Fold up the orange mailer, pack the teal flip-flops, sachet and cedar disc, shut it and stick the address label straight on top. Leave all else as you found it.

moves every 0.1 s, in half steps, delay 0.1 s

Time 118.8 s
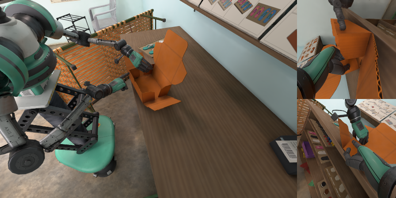C548 R456642397524591533554460574000t539583586i529647593m505540564r490538558l479538554e385618294 L494627430576564513478506597000t516457623i522443624m506445624r486420623l473418609e382600488

Ri497504493 L488522508505500488500
Ri496504493 L489522506505500488500
Ri497504493 L492522503505500488500
Ri498504493 L494518500505500488500
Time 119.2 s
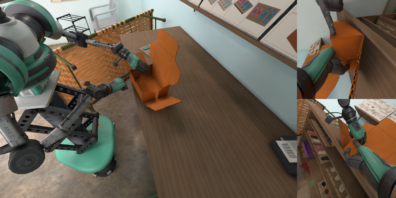C548 R456642397524591533554460574000t539583586i526648591m505540564r490538558l479538554e385619294 L491629431582555515479504598000t515457623i522444624m506445624r486420623l473418609e377602489

Ri499504493 L494518500505502491500
Ri500504493 L493520499505502494500
Ri501503494 L491522498505500494500
Ri501502496 L491524498504500493500
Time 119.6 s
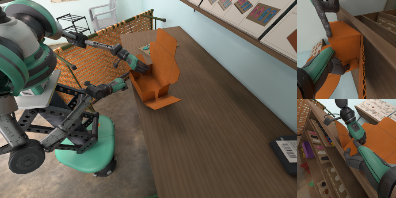C548 R456642397524591533554460574000t539583586i527650588m505540564r490538558l479538554e385618294 L491628431585551516479504598000t516457623i522444624m506446624r486420623l473418609e375603489

Ri501501498
L491524498505502494500
Ri500501499
Ri498501499
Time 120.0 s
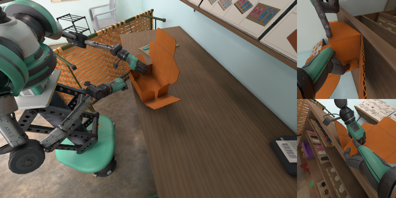C548 R456642397524591533554459574000t539583586i529649589m505540564r490538558l479538554e385618294 L491629431585551516479504598000t516457623i522444624m506446624r486420623l473418609e374603489

Ri497499501 L493524499505500494500
Ri495497504 L494526497504498496500
Ri495497505 L494526495503498497500
Ri495500500 L494528495503498497500
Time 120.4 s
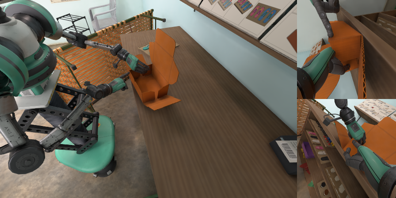C548 R456642397524591533554459573000t539583586i527646593m505540564r490538558l479538554e385618294 L491629430584552516478504598000t516457623i522444624m506446624r486420623l473418609e375603489

Ri497503495 L493528496503498497500
Ri499503495 L494528497503498497500
R500502497i501501498
R495502490i502496504 L496526499504500496500
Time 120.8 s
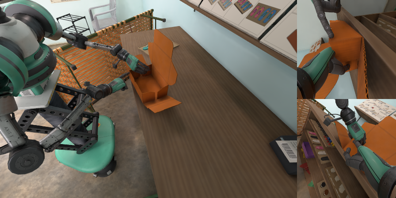C548 R456642397524591533554459574000t539583586i525648591m505540564r490538558l479538554e385618294 L490629430582554517477505597000t515457623i522444624m506446624r486420623l473418609e375604487

R489506482i502493508
R484506473i501496506
R486504474i500499502
hold
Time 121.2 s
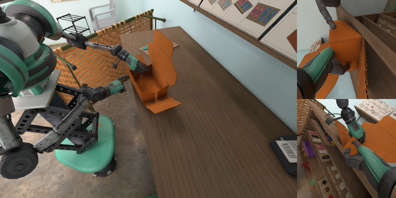C548 R453642392524591533554459573000t539583586i527643597m505540564r490538558l479538554e382617290 L490629430582554517477505597000t515457623i522444624m506446624r486420623l473418609e375604487

hold
hold
R518504465499496501500
R533506427496492502500
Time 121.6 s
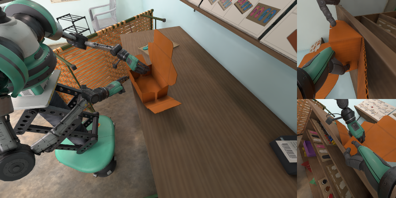C548 R452643391524591533554460574000t539583586i527643597m505540564r490538558l479538554e381616288 L490629430582554517477505597000t515457623i522444624m506446624r486420623l473418609e375604487

R542506411496492502500 L496526499
R541508413497492503500e536414427
R541506416497492503500
R541506416497492503500
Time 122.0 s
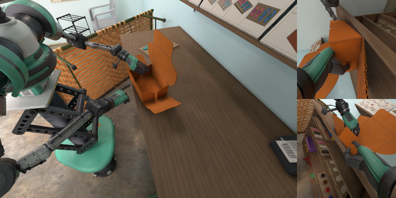C548 R461644372521592532550462578000t539583586i527643597m505540564r490538558l479538554e389600273 L490629430582554517477505597000t515457623i522444624m506446624r486420623l473418609e375604487

R541508416497492503500
R542508414497494503500e510442474
R542506414497494503500e489480488
R539504417497494503500e484496494
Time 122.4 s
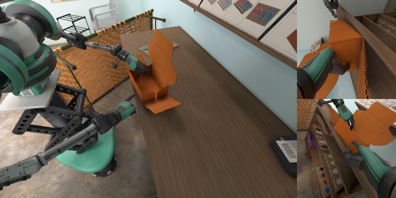C548 R470645353518593531547464581000t539583586i527643597m505540564r490538558l479538554e395582263 L490629430582554517477505597000t515457623i522444624m506446624r486420623l473418609e375604487

R541504416499494501500e489504498
R542506414499494501500
R544510416496494502500
R540510423496492502500
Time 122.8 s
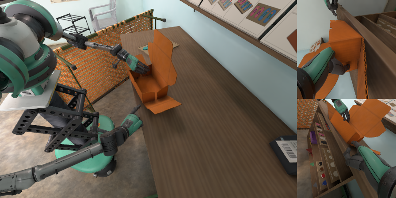C548 R478646334516594530544466583000t539583586i527643597m505540564r490538558l479538554e392582263 L490629430582554517477505597000t515457623i522444624m506446624r486420623l473418609e375605487

R526508450
hold
R503500500499500501500
hold
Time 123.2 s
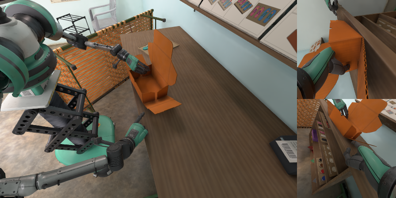C548 R482647325514594530541467585000t539583586i527643597m505540564r490538558l479538554e393586264 L490629430582554517477505597000t515457623i522444624m506446624r486420623l473418609e375605487

hold
R515502511
R529504521
R534504528
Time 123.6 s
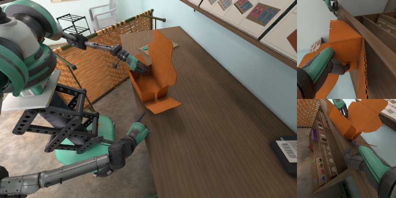C548 R484647326514594530541467585000t539583586i527643597m505540564r490538558l479538554e394586265 L490629430582554517477505597000t515457623i522444624m506446624r486420623l473418609e375605487

R534502528
R533502527501500499500
R534502525
R535502526i500501499
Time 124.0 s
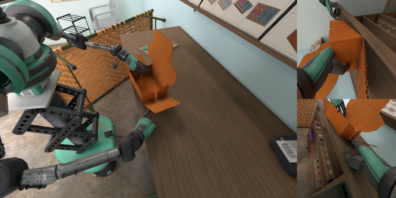C548 R491648332514594530541467585000t539583586i527643597m505540564r490538558l479538554e400592270 L490629430582554517477505597000t515457623i522444624m506446624r486420623l473418609e375605487

R533502527i499501499
R525496520501500499500i499502498
R518490513503498497500i499501499
R515488511503494497500
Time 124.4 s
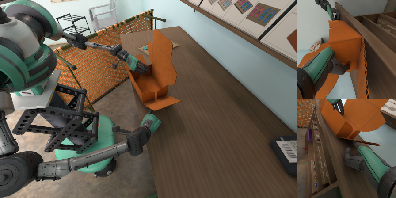C548 R497648337514594531541466585000t539583586i526644596m505540564r490538558l479538554e405596276 L490629430582554517477505597000t515457623i522444624m506446624r486420623l473418609e375605487

R516486515503490500500i501500500
R518486519503490500500i502499501
R521486522504490498500
R521488524504486498500i502499500
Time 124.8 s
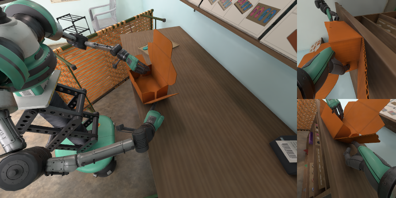C548 R501645341513593534534463586000t539583586i527643597m505540564r490538558l479538554e410597279 L490629430582554517477505597000t515457623i522444624m506446624r486420623l473418609e375604487

R521488524503484500500i501500499
R517492523503484500500i500501497
R513494522501486499500i498504496
R510494522501486499500i497503498
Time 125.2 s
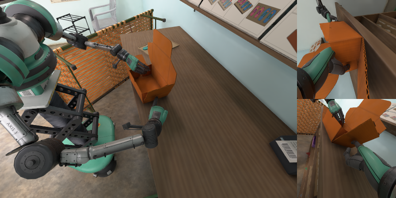C548 R504642346509592538524461589000t539583586i528642597m505540564r490538558l479538554e417598286 L490629430582554517477505597000t515457623i522444624m506446624r486420623l473418609e375604487

R505494521503484500500i497499502
R504496520501486501500i498499502
R502496518500490500500i501500501e516490512
R499496516i504501499
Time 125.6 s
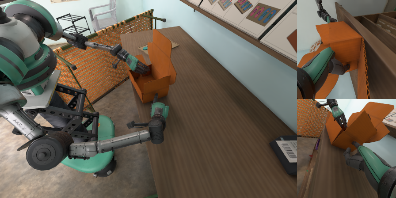C548 R505641350506591540514459590000t539583586i524643598m505540564r490538558l479538554e422598291 L490629430582554517477505597000t515457623i522444624m506446624r486420623l473418609e375604487

R496496513i506502497
Ri508504494
R500500503i508504494
Ri506504494
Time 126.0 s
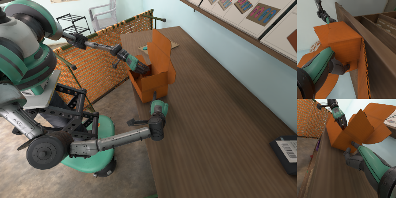C548 R505640352506591540514459590000t539583586i528642598m505540564r490538558l479538554e422597291 L490630430582554517477505597000t515457623i522444624m506446624r486420623l473418609e374604487

Ri503505494
Ri500505493
Ri497505493
Ri494504494
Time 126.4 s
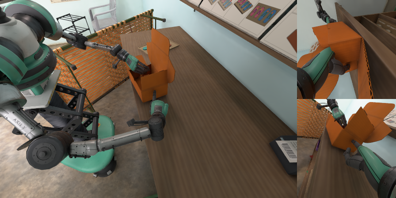C548 R504640352505591541514459590000t539583586i530647593m505540564r490538558l479538554e422597291 L490630430583554517477505597000t515458623i522444624m506446624r486420623l473418609e374604487

R503498503500498500500i492501498
R505486507500492500500i494498502
R506472511503488500500i498493509
R506464514503488500500i505488513
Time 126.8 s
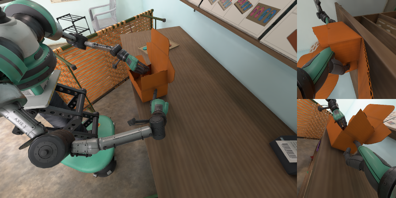C548 R505638353504591542510458590000t539583586i521647592m505540564r490538558l479538554e423596292 L490630430583554517477504597000t515458623i522444624m506446624r486420623l473418609e374604487

R506462514503486500500i511489512
R504466520503486500500i512492508
R500470530504486501500i513501499
R499474534503484500500i513509490
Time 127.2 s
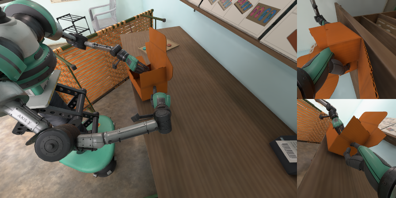C548 R506629356500589545502455589000t539583586i527634607m505540564r490538558l479538554e428594296 L490630430583553517477504597000t515458623i521443624m506447623r486420623l473418609e374604487

R498476536501484499500i508511487
R500486524500490500500i498510488
Ri488506493 Li500509496l499499500
Ri488506493 Li500508496m499507495
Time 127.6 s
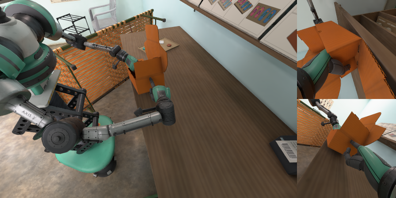C548 R505625362496588547494452588000t539583586i534644597m505540564r490538558l479538554e432592300 L490630430584551518477504597000t516459623i521443624m506449622r486420623l473418609e373605487

Ri488505493
Rt502491511i491492508m500498509r500497509l501497507 Lt503481491i500507497
R500500506501500499500t490450536i497435533m500515547r499511546l501501534 Lm500507495
R498496509506498500500t481432537i500419531m499544558r496551561l497524552 Li500507497
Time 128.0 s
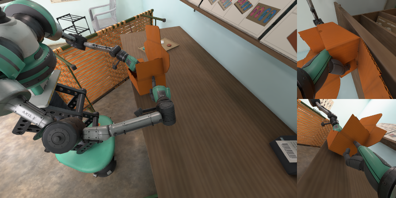C548 R505624362496588548494452587000t540578593i519644595m505538571r490535565l480535559e432592300 L490630430584551518477504597000t516458623i521443624m505449622r486420623l472417609e373605487

R494500516504496501500t477432524i502430520m499552545r497559547l490559541
R497494516506496500500t485451505i502471503m499545515r499546517l493559516
R496490513507496498500t492469498i501513504m500530502r500527501l498538496 Lt504483492
R496490510508496500500i501532501m500523498r500516499l502513495 Lm500510494
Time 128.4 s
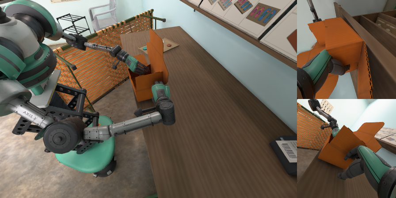C548 R504622364496584553491447584065t517500625i521569626m504592626r487593623l471592608e432593301 L490630429583552518477504597000t516457622i522442624m504446622r486420623l472417609e374605487

R495490509510496501500t498491499i500532498m500519498r500511499l501509495 Li500506497m500509494
R494492513508496500500i500519496m500517497 Lt504482491
R494494516508494500500i500510497m501513498
R492494517508494500500i500507498
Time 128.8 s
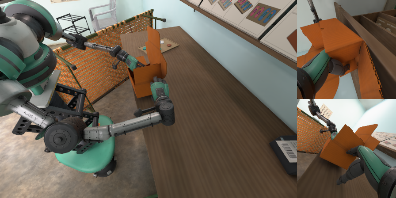C548 R503619366495580559489440580096t515488623i521602626m502609624r487607622l472603602e431594302 L490630430584552518477504597000t516457622i522441624m503447621r486420623l472417609e373605487

R492494517508494500500i500504499l500501500
R491496516507494501500m503506499
R492500517501494499500m503505499
R493506520494496497500m504504500
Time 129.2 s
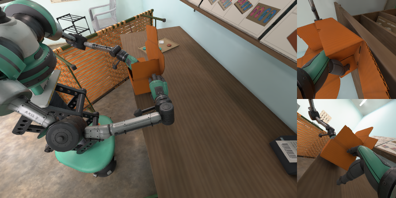C548 R501617368493576565487435575096t515488623i521606624m502611624r487607622l472605602e431595303 L490630430584551518477504597000t516457622i522441624m503448621r486420623l472417609e373605487

R493512523491496498500i500499500m504503500
R493520526489496498500
R493524532487496496500m503503501
R492530533486494498500
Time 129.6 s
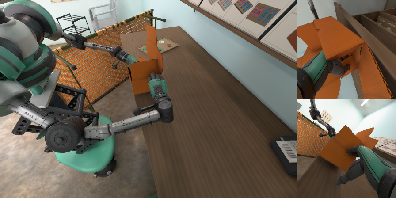C548 R501617369495577564485436576096t515487623i521603625m505607624r487607622l472605602e431595303 L490630430584551518477504597000t516458622i522441624m503448621r486420623l472417609e373605487

R492530533484494497500i500504499m501506501
R493532534484496497500
R493532534484496497500i500509497m500511500
R493532534483496498500i500512496m500513500 Li500506497m501507495
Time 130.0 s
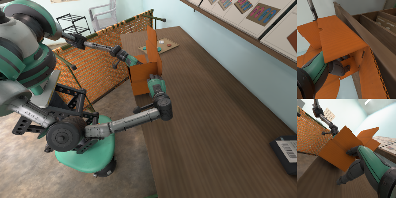C548 R500620371495580560482440578096t515488623i521598626m505601626r487606622l472605602e431595304 L490630431584551519477503597002t514462623i522442624m503449621r486420623l472417609e373604488

R493526532486496498500i500513495m500515499
Rm499517498r501503499
Rm499519498 Lm501506494
Rm499520497r501504498
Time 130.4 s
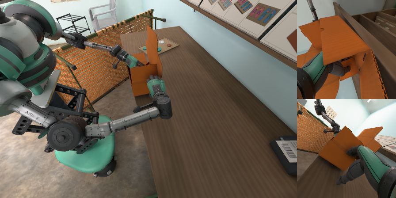C548 R500621372496581558481443580096t515488623i521597625m505599626r487604622l472605602e431596304 L490630432584551519477503597004t514464624i523442623m503449620r486420623l472417609e373604488

Ri499511497m499522497r501504498
Ri499509498m498523496r501504499
Ri499508499m498524496r500504499
Ri500506499m498525495
Ri500505499m499526495
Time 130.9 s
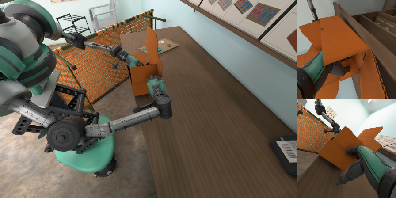C548 R500621372496582558481443580096t515488623i520598625m504600626r487607621l472605602e431595304 L490630432584552519477503597004t514464624i523442623m502449619r486420623l472417609e373604488

Ri500504499m499526494
Rm499527494
Ri501503499m499528493
Rr501502500
Ri501502500m499529492
Ri501501500m499530492
Ri501500500m498530491r500502500
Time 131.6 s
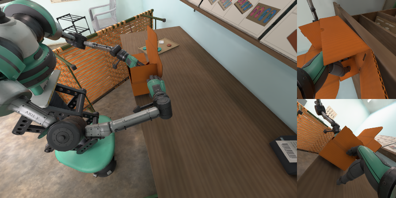C548 R500621372496581558481443580096t515488623i520598625m504601626r488608621l472605602e431596304 L490630432584552519477503597004t514464624i523442623m502449619r486420623l472417609e373604488

Ri501499500m498531491
Ri500502500r500501500
hold
Ri500503500m498532490
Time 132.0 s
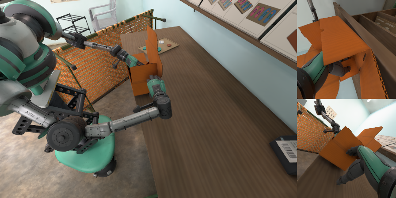C548 R500621372496581558481442580096t515488623i521599626m504602626r488608622l472605602e431596304 L490630432584552518477503597004t514465624i523442623m502449619r486420623l472417609e373604488

Ri500505498r501500500
Rr501499500
Rm499530490r501498500
Ri501506498r500498500
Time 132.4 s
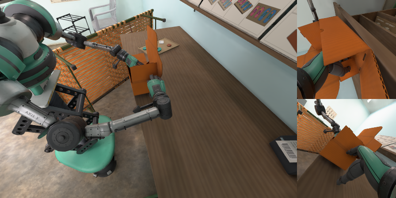C548 R500621372496581558481442580096t515488623i520600626m503604625r488609621l472605602e431596304 L490630432584552518477503597004t514465624i523442623m503450619r486420623l472417609e373604488

Ri501507497m500530491
Ri501508497
Ri501508497
Ri501509496m500528492
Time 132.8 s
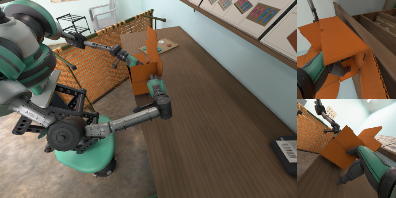C548 R500622372496581558481442580096t515488623i521601626m503605624r488607621l472605602e431596304 L490630432584552518477503597004t514465624i523442623m503450619r486420623l472417609e373604488

hold
Ri502509496m501526493
Ri502510496m501525494
Rm501524494
Ri502511495m501524494
Rm501523495
Ri502512495m501522495
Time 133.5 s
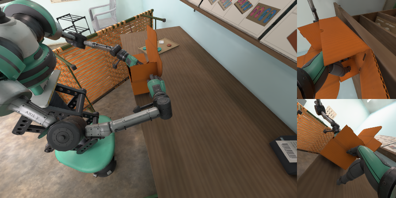C548 R500621372496581558482442580096t515488623i521603625m504607623r488607621l472605602e431596304 L490630432584552518477503597004t514465624i523442623m503450619r486420623l472417609e373604489

Rm501521496
Ri501512495
Ri501513495m501519497
hold
Rm502517497
Ri501512495m502517497
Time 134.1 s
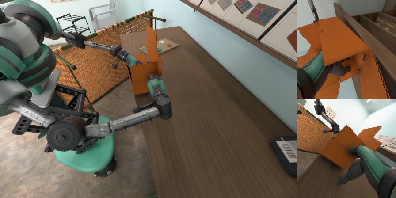C548 R500621372496581558482442579096t515488623i521605624m504608624r488607621l472605602e431596304 L490630432584552517478503597004t515465624i523442623m503450619r486420623l472417609e373603489

hold
Rm502516498
Ri501512494
Rm502515498
hold
Ri501510496
Ri500508498
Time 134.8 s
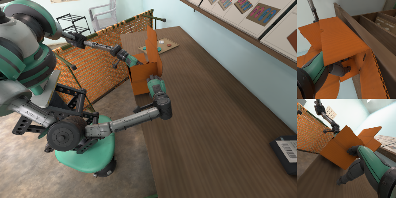C548 R500621372496581558482442579096t515487623i521605623m504606625r488607621l472605602e431596304 L490630432584552518477503597004t515465624i523442623m503450619r486420623l472417609e373603489

Ri500505499
Ri500503500
Ri500502500
Ri500501500m502520496
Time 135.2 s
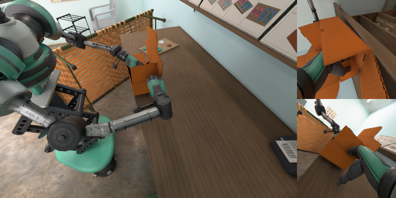C548 R500621372496581558481442579096t515487623i521602625m504603626r488607621l472605602e431595304 L490630432584552518477503597004t515465624i523442623m503450619r486420623l472417609e373604489

Ri500501500
Ri499500500m502523494
Rm502525494
Ri499500500m502526493
Rm503527492
Ri499499500m503528491
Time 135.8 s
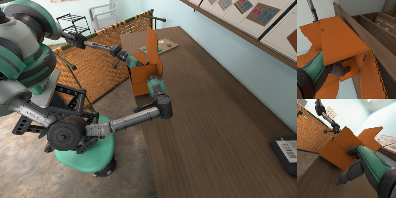C548 R500622372495582558481443580096t515488623i521599626m504601627r488607621l472605602e431595304 L490630432584552518477503597004t515465624i523442623m503450619r486420623l472417609e373604488

Rm503529491
Ri499499500m503530490
Ri499499501m502532491
Ri499498501m502533490
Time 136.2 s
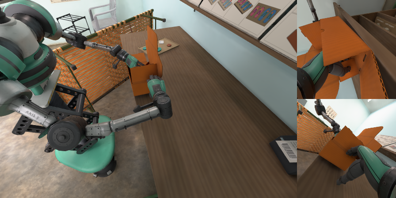C548 R500622372496582557481443580096t515488623i521597626m505600626r488607621l472605602e431595304 L490630432584552518477503597004t515465624i523442623m503450619r486420623l472417609e373604488

Ri500499500m501533490r499500501
Ri500500499
Ri500501499r498499501
Ri500499500m501533489
